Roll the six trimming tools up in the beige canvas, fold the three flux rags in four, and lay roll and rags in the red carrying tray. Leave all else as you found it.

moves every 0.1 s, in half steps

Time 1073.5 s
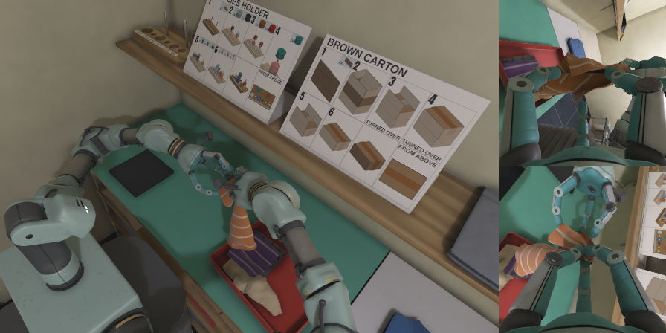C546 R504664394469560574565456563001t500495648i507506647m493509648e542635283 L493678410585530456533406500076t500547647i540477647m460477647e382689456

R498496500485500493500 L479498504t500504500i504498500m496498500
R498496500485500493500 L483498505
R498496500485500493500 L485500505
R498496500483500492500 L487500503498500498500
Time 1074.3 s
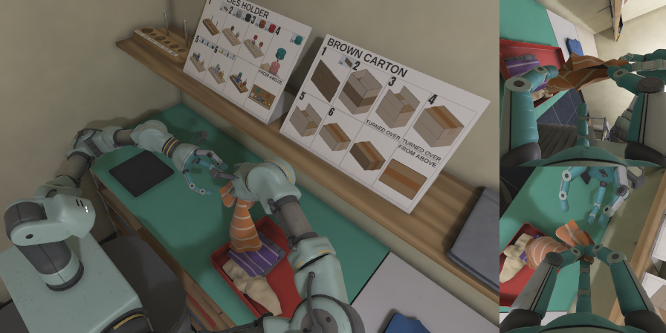C546 R504664395474575561561464571001t500495648i507506647m492509648e537627290 L488679413586526455529404502083t500549647i543475647m457475647e376692455

R496494501479500492500 L491512504494500489500
R496494501478500489500 L491514504494500489500e477528493
R496494499478500489500 L491516504493500486500
R498496500476502489500 L493516505493500484500
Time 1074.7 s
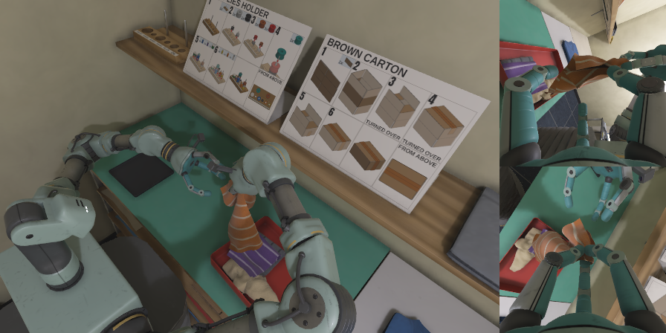C546 R504663395479584551559470575001t500495648i507506647m492509648e533622296 L487682414587518455523403505083t500549647i543475647m457475647e372696454

R498496500476502489500 L493518503491500484500
R498496502476500489500 L495518503492500482500
R498496502477500491500 L495516503493500484500
R498496500483500492500 L495512503495500487500
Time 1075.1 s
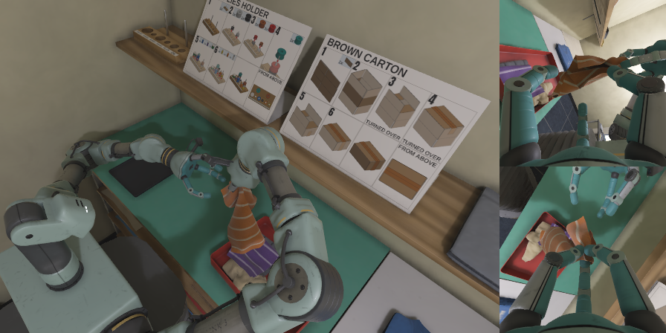C546 R503663395484591539558477578001t500495648i507506647m492509648e528617302 L486685415588508454514401510083t500549647i543475647m457475647e369703452

R498496498489500496500
R499496496495500497500
hold
hold
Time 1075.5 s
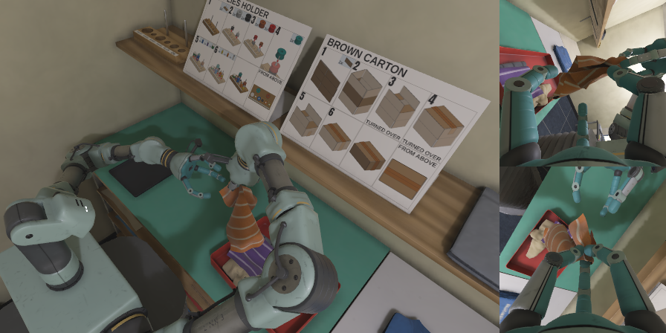C546 R503663395485592536558479579001t500495648i507506647m493509648e526616305 L486685415589505454511401511083t500549647i543475647m457475647e368706451

L501498496
hold
hold
hold
hold
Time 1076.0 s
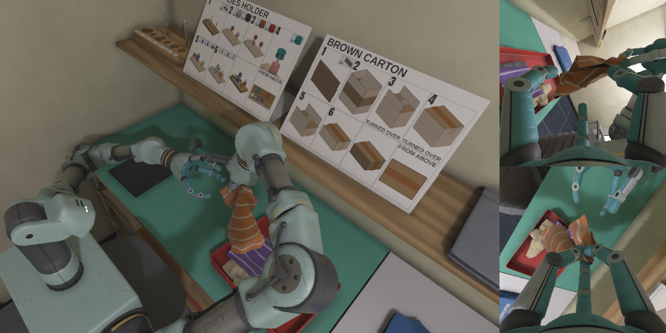C546 R503663395485592536558479579001t500495648i507506647m493509648e526616305 L486685415589505454511401511083t500549647i543475647m457475647e369706451

hold
hold
hold
hold
L502494498495502505500
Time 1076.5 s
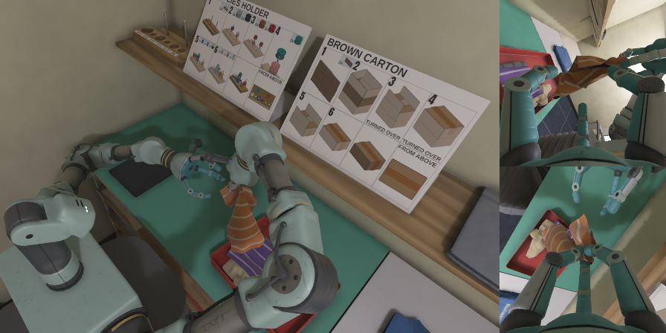C546 R503663395485592536558479579001t500495648i507506647m493509648e526616305 L486685415589505454511401511083t500549647i543475647m457475647e369706451

L504490499491506512500t500501500i501499500m499499500
L510486502485510521500
L514482503480512528500t500502500i501499500m498499500
L516480503479512530500
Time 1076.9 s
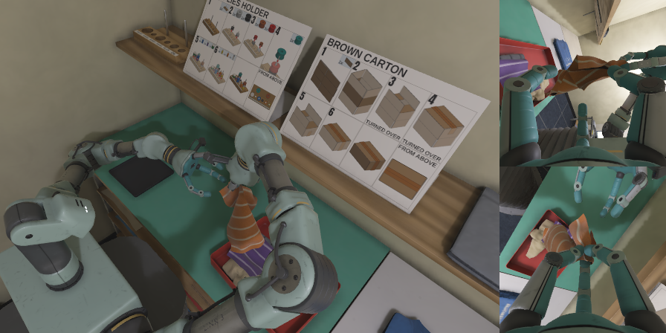C546 R503663395485592536558479579001t500495648i507506647m493509648e526616305 L487684416586510449521404517085t500551647i544475647m456474647e372704452

L516480501479512530500t500502500i502499500
L516482499480512528500
L516486499483510525500m499499500
L517488497486508519500
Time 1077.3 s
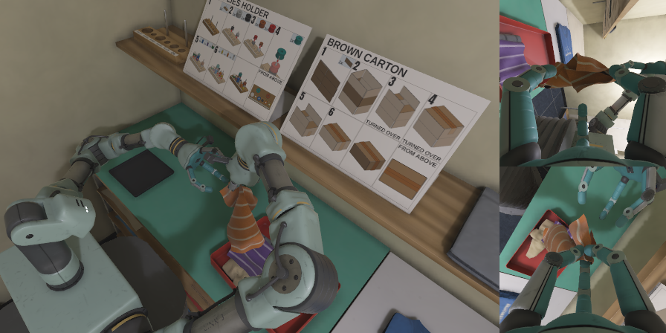C546 R504663395485592536558479579001t500495648i507506647m493509648e526616305 L490682416580517443537410525088t500552647i545474647m455474647e379699454

L517492495491506512500
L518494492494504507500
L519496490
L519498490500500502500
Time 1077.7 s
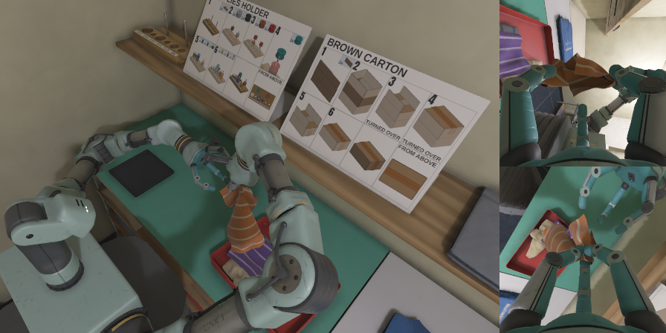C546 R504663395485592536558479579001t500495648i507506647m493509648e526616305 L493681415577520439544415528089t500552647i545474647m455473647e383698454

L519498488
L521500486
L522502484
L522504482
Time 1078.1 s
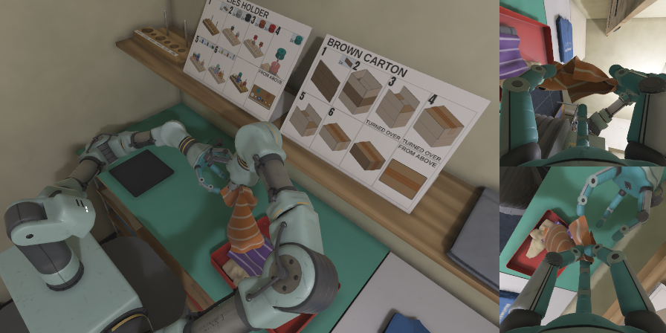C546 R503663395485592536558479579001t500495648i507506647m493509648e526616305 L496682414577520439544415528089t500552647i545474647m455473647e387698454

L523504480
L520504482
L517504485
hold
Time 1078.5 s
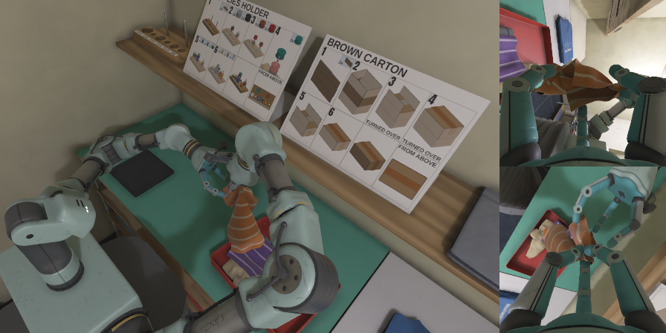C546 R504663395485592536558479579001t500495648i507506646m493509648e526616305 L500683411577520439544415528089t500552647i545474647m455473647e390698454

L504500493
hold
hold
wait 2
Lt500495500i496503500m504503500
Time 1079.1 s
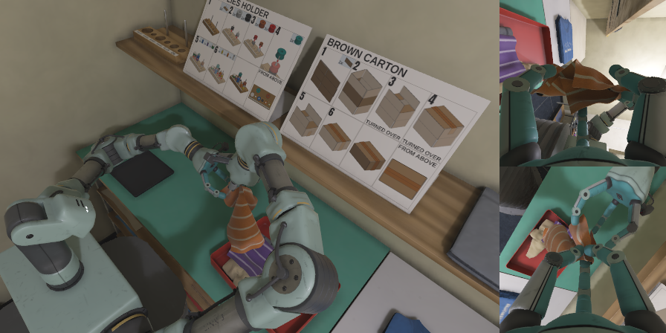C546 R504663395485592536558479579001t500495648i507506646m493509648e526616305 L501683410577520439544415528089t500552647i545474647m455473647e391698454

hold
Lt500495500i496502500
Lt500495500i496502500m504502500
Lt500495500i496502500m504502500
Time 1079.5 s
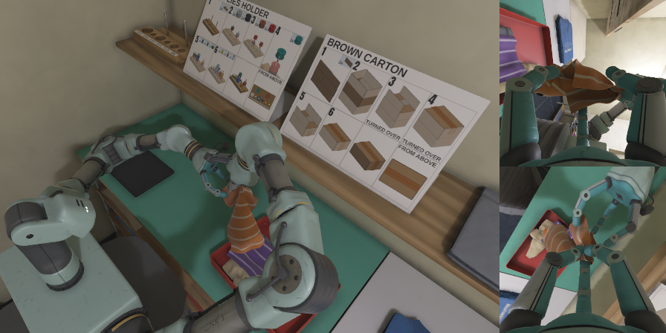C546 R504663395485592536558479579001t500495648i507506646m493509648e526616305 L501683410577520439544415528078t500546647i541476647m459476647e391698454

Lt500495500i496503500m504502500
Lt500495500i496503500m504503500
Lt500495500i496503500m504503500
Lt500495500i495502500m505503500
